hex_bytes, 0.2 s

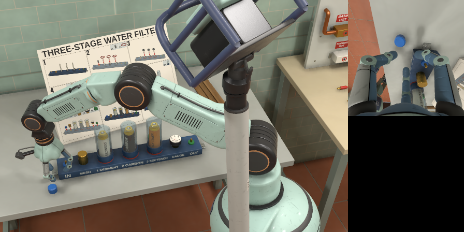R -387 1194 1097, 7 100 2, 18 -4 98, 44, tips 0 -30 146, 26 15 147, -26 15 147. Base. Camera 1266, 0 65 76, 100 -1 0

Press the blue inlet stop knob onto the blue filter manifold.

88672C893836875782AF6800800800800800800800800800800800800
